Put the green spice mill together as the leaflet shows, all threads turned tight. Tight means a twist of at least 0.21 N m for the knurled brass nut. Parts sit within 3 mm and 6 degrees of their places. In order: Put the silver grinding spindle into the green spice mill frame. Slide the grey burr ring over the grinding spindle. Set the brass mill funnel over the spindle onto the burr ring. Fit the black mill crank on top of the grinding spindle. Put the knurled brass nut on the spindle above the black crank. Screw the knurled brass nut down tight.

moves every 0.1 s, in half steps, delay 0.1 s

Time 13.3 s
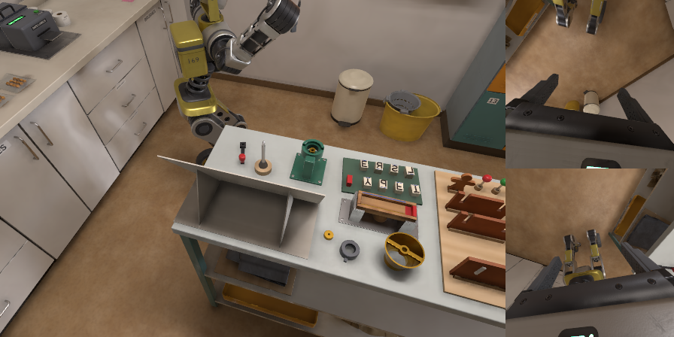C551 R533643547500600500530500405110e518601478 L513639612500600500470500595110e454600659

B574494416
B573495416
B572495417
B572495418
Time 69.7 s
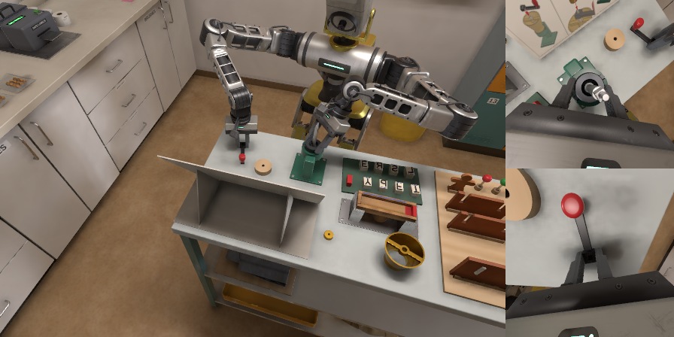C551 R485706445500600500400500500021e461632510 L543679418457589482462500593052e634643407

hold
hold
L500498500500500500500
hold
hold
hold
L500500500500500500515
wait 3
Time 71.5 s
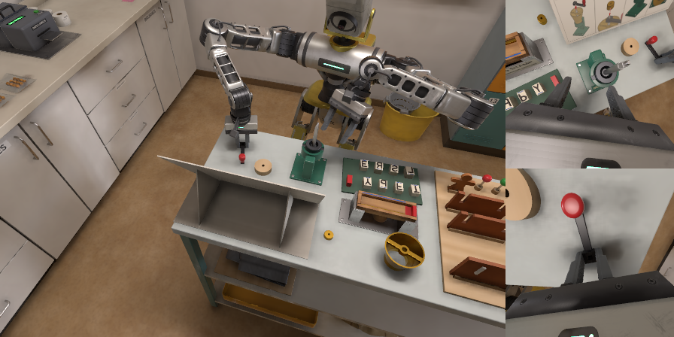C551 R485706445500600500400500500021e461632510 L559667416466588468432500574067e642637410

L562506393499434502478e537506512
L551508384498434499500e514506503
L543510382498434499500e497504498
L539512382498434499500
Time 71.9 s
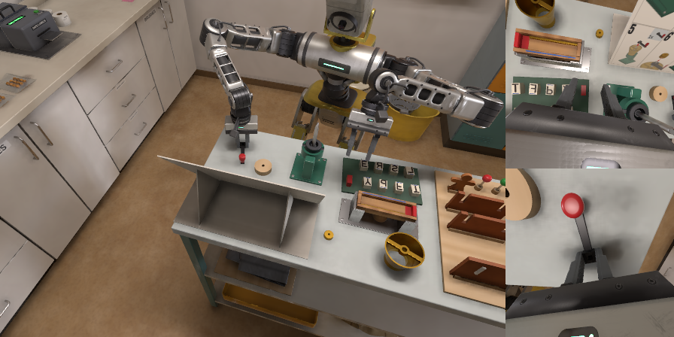C551 R485706445500600500400500500021e461632510 L573667393485588455405500532045e651638412

L536512383498434499500
L535514384498434499500
L537516385497434498500
L537514385497434498500
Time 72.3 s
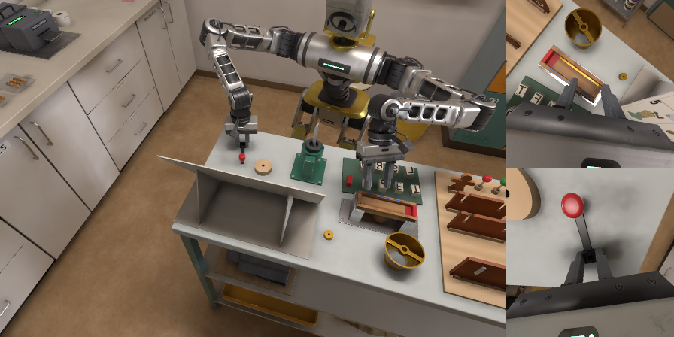C551 R485706445500600500400500500021e461632510 L581670367509588453402500482045e645639410

L537514393497436498500
L535514405498444499500
L533514413498448499500
L529518424497454498500
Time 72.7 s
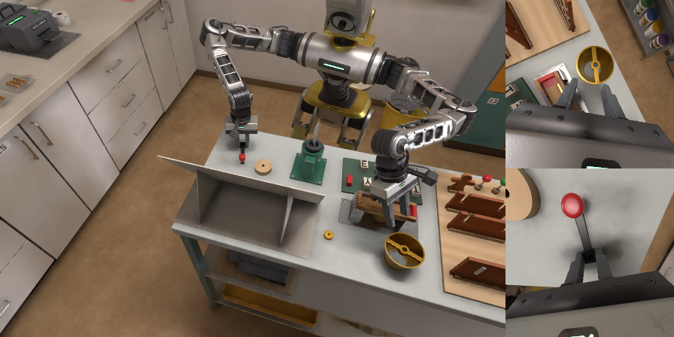C551 R485706445500600500400500500021e461632510 L589673345530587462420501440045e632640407

L526522437497460498500
L519528462498474499500
L506534485
L500526496
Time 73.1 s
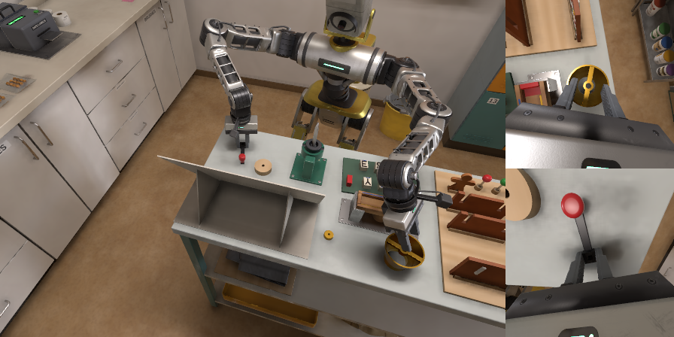C551 R485706445500600500400500500021e461632510 L595678334539587470438501422045e617642407

L498512499
hold
hold
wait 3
L500518500
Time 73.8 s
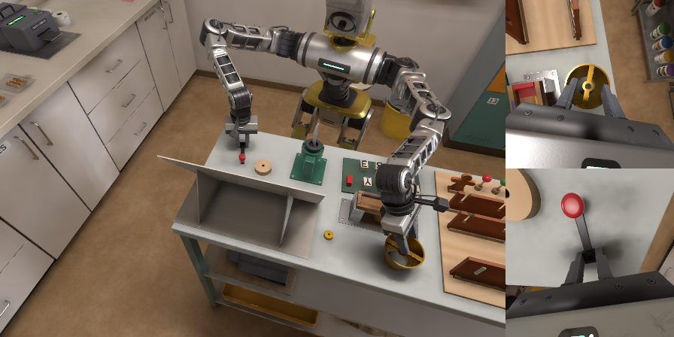C551 R485706445500600500400500500021e461632510 L594681334539587469437500422045e617643407

L500536500499498502494e510508499
L500542500e509514496
L500536500e506516497
L500532500
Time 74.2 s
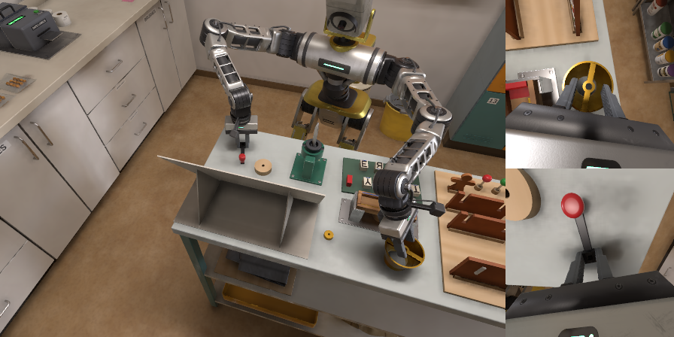C551 R485706445500600500400500500021e461631510 L594687334539587469438499421045e619645406

L500524500
L500512500
hold
hold
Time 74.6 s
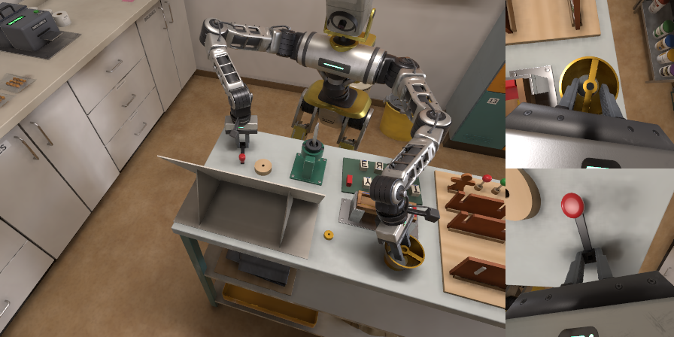C551 R485706445500600500400500500021e461631510 L594692334539587469438499421039e620648406

L500500500500500500462
hold
hold
hold
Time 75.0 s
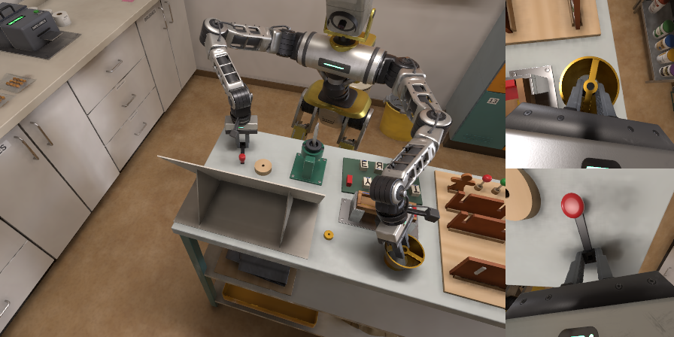C551 R485706445500600500400500500021e461631510 L594692334539587469438499421024e620648406

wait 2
L500472500
L498440503501498498500
L492410514498494499500
L484396528498488499500
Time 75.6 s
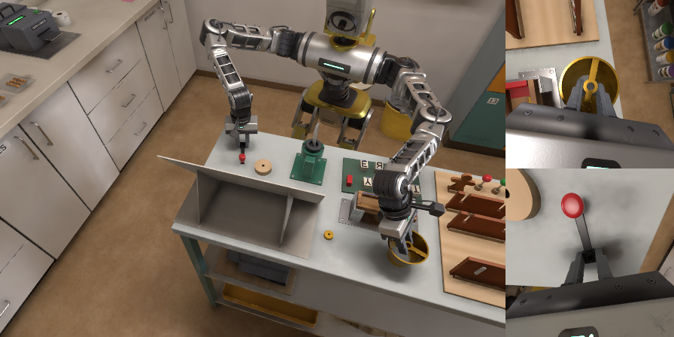C551 R485706445500600500400500500021e461631510 L594683334539587470439500421024e618645406

L477402554500482500500
L467420580500478500500e498452512
L465448599500474500500e511450513
L464472613500468500500e514440519
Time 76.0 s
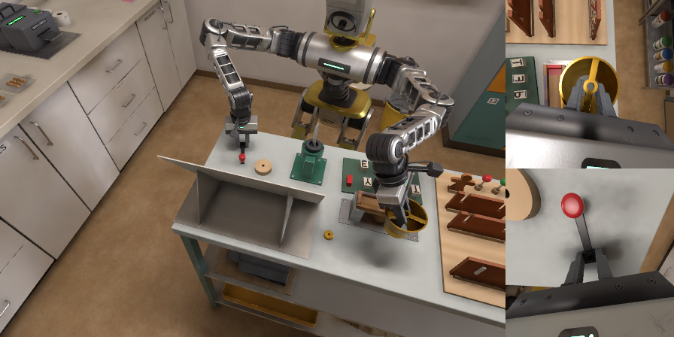C551 R485706445500600500400500500021e461631510 L588664348543587475451499413024e616635408

L469494620500462500500e512436523
L474506623502458501500e506438526
L476516624502452501500e501452523
L477522627502446501500e495462520
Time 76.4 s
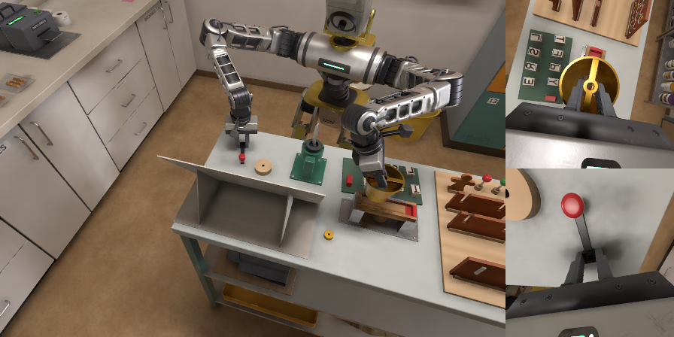C551 R485706445500600500400500500021e461631510 L582663374548587487477498403024e619622413

L479524628503442499500e495466520
L479524628502438501500e497474517
L479524628502432501500e505482512
L479522628502426501500e509486508
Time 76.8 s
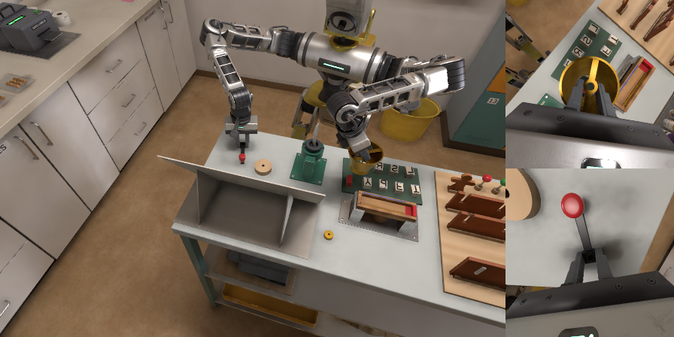C551 R485706445500600500400500500021e461632510 L577668402548587509521499402024e618614418

L478516630502422501500e519492504
L475506630502418501500
L469486625502412501500
L462462609502410501500e538494505
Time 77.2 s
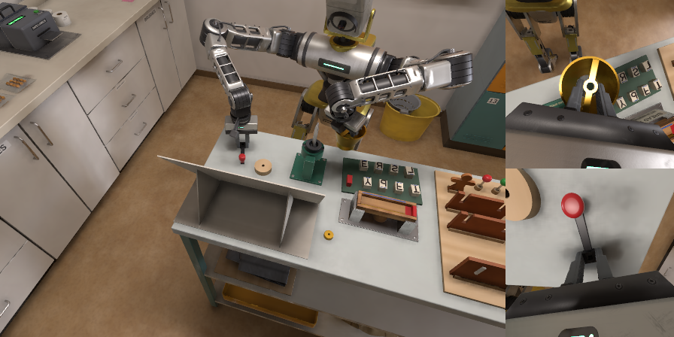C551 R485706445500600500400500500021e461632510 L572670430534587535572499431024e622611419

L454434573502408501500e540506497
L450414532503406499500e537508496
L449408497502406501500e532512493
L451412473502410501500e526518490
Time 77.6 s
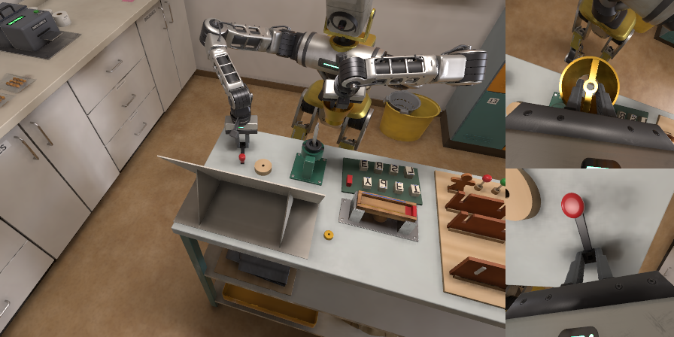C551 R485706445500600500400500500021e461632510 L562655442504587548600499493024e630610420

L453420457502410501500e518518492
L455426449502408501500e513508498
L455434441500408500500e509492508
L457444437500410500500e506476517
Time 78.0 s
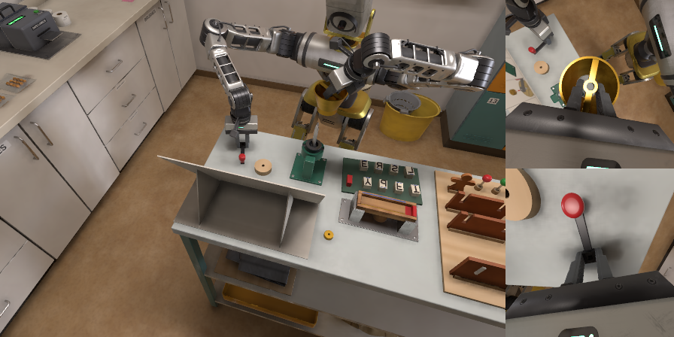C551 R485706445500600500400500500021e461632510 L551637432471587540581500558024e634613419

L461470439500414500500e509472521
L468498443500422500500e512478520
L481520464500450500500e513492510
L493530487500480500500e513502501
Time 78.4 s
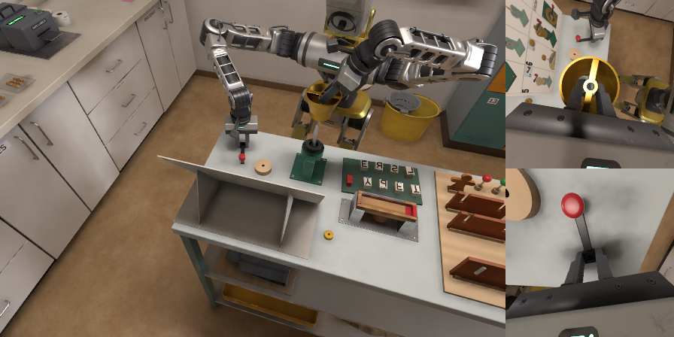C551 R485706445500600500400500500021e461632510 L544633419453587517534500594024e636608423

L501522498500494500500
L502508501
hold
hold
hold
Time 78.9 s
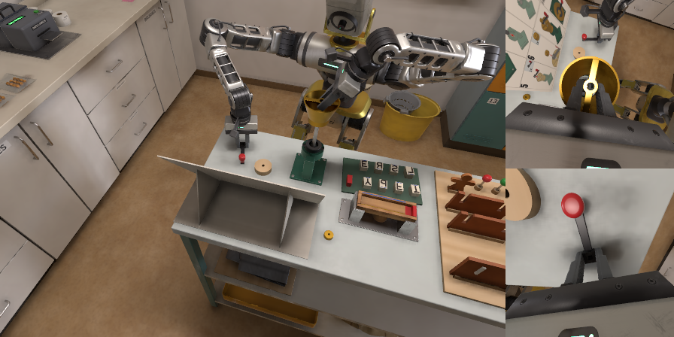C551 R485706445500600500400500500021e461631510 L543637419453587515529499596024e638609423

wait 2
L500524500
L500550500499502502500
L500568500
L502574501
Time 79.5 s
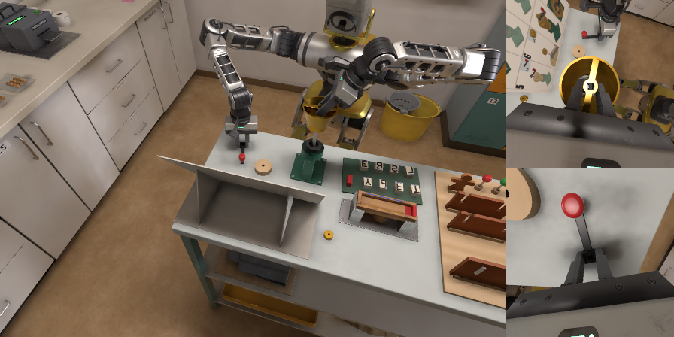C551 R485706445500600500400500500021e461631510 L543644419452587515530500595024e639611421

L502564501
L501550498e504512493
L500544500e502508497
L500538500e500510496
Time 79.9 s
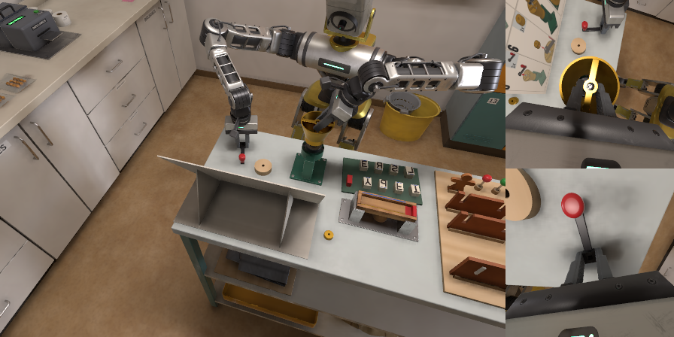C551 R485706445500600500400500500021e461631510 L543658419452587515530500595024e641615419

L502530501e501510494
L500524500e500508496
L500520500e499506497
L500518500e499504497
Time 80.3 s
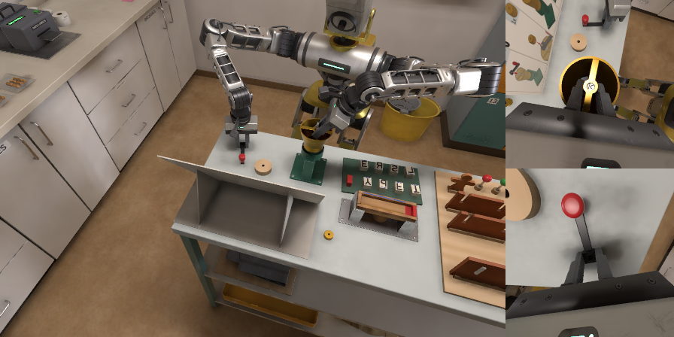C551 R485706445500600500400500500021e461631510 L543664419452587515530500595024e641617418

hold
hold
hold
hold
hold
L500500500
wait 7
L500500500500500500516
hold
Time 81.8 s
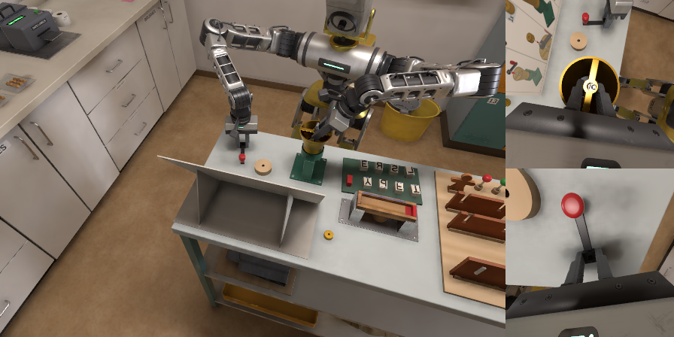C551 R485706445500600500400500500021e461631510 L543666419452587515530500595024e641618417

hold
hold
L500496500
L500476500
R503494499 L502456501501504498500
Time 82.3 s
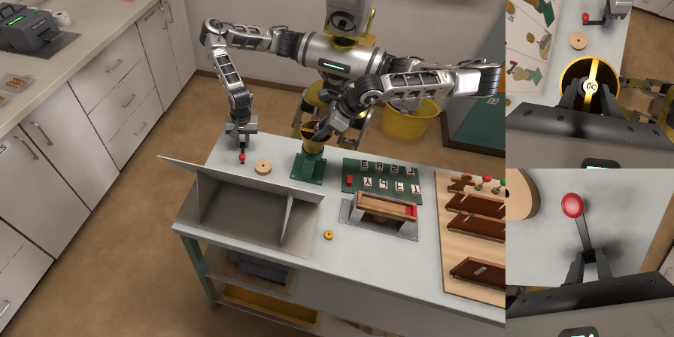C551 R485706445500600500400500500021e461631510 L543666419452587515530500595040e641618417

R508474498500508500500 L510448499498516495500
R520452493500520500500 L524452490496532491500
R544432483500542500500 L542476473491554483500
R566422473500560500500 L556504458486572481500e473510487
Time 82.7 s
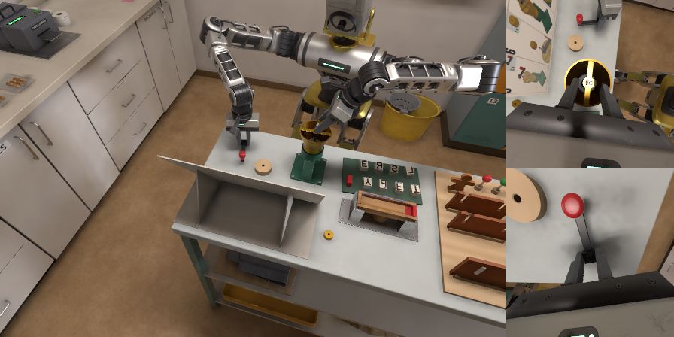C551 R487700444500600500400500507021e462629510 L546655418458588519542500591040e640616418

R576418467500570500500 L554520445485580482500e468514487
R576418467500572500500e555442464 L544528438481580485500e462516486
R576418467498572499500e561442465 L534534432479580488500e460516485
R577418465498570499500e563446466 L528536426478582490506
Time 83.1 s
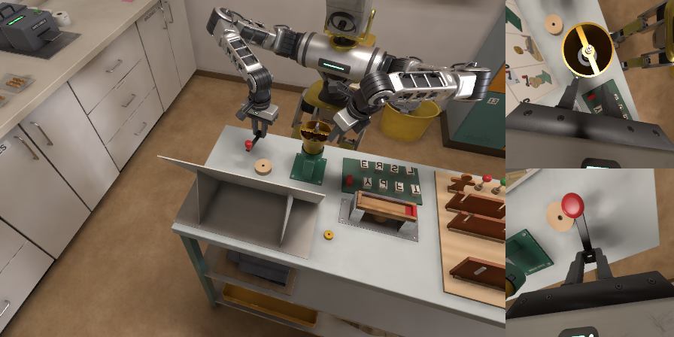C551 R503683438500600500416500554021e472618502 L557658407483595525584501554040e633619415

R575418464500570500500e570450466 L520538424476582493500
R575418464500570500500e575454469 L512538422476582498500
R574416466498570499500e580460472 L504540420478582502500
R574416466498568499500e584466474 L497540420479582504500
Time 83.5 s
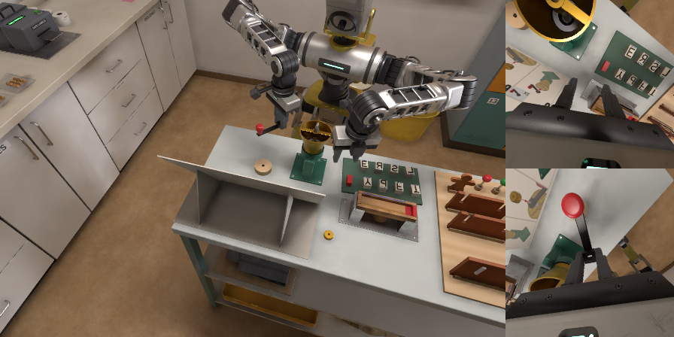C551 R520665430500600500456500590021e487606494 L561666390500599513600500495046e626623412

R572416465500568500500e589472472 L490542419479582509500
R571420467500566500500 L485542420481582513500
R565430470500558500500 L480544422486582513500
R553448475500548500500 L472548423488582514500
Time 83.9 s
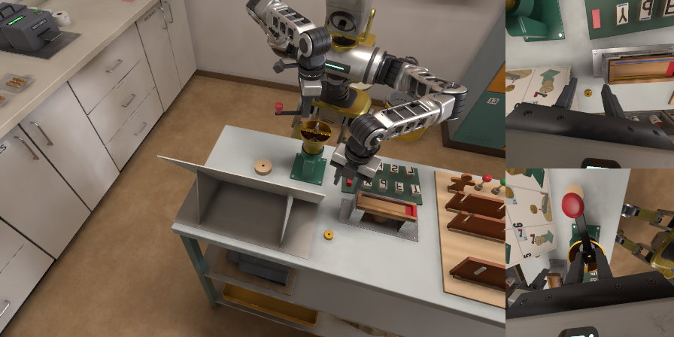C551 R536646422500600500506500600021e507600488 L560675373498600499578501438046e622630410

R531486485500528500500 L466550426488582516500
R512514495500510500500 L464550434491580516500
R501516498 L465548453495568513500
L471546470497550510500
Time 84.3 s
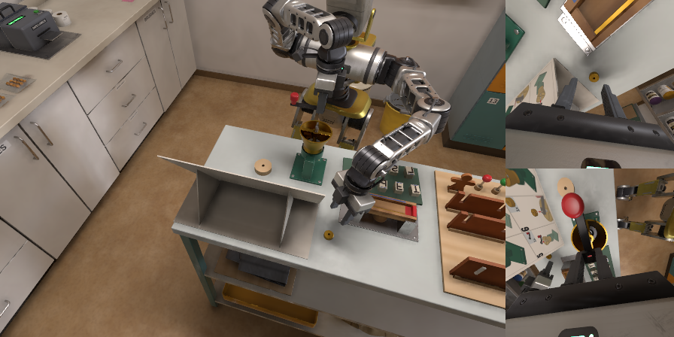C551 R544642419500600500529500596021e516601484 L554686357486599497528501404046e614640408

L485540485497526505500
L496532495e498510499
L498516499
L500504500
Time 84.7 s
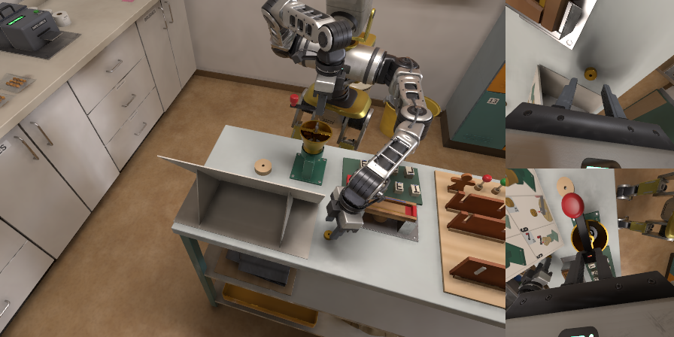C551 R544642419500600500529500596021e516601484 L550695353481598499505500400046e607646408

hold
L500500500
hold
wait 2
R498518499499510502500 L500516500
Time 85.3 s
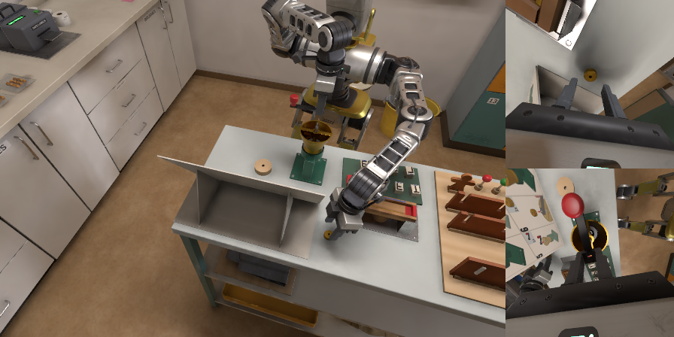C551 R544642419500600500529500596021e516601484 L550696353481598499505500400046e607646408

R498536499499518502500 L498532499502500501492
R498546499500514500500 L500538500
R500548500e490502501 L500532500
R501540503e495500502 L500526500
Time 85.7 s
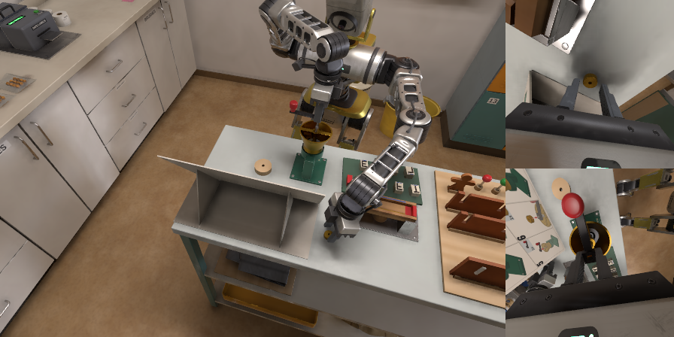C551 R543650419500600500538500593021e514601484 L550702353481598499505500400038e607648408

R499528502 L500520500
R500518500 L500512500
R500516500
R501516498
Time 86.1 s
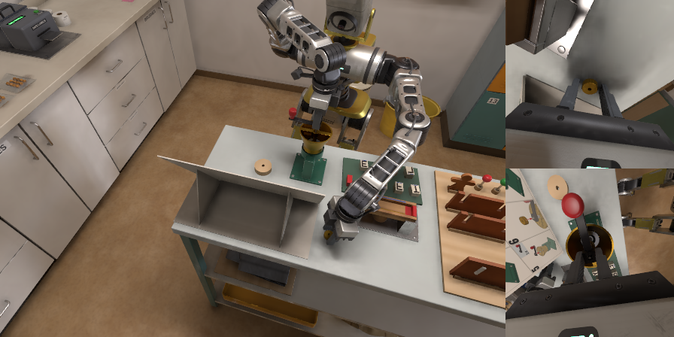C551 R544656419500600500538501593021e513602484 L550705353480598499505500400038e608651407

R500514500
R500508500
hold
L500502500500500500462
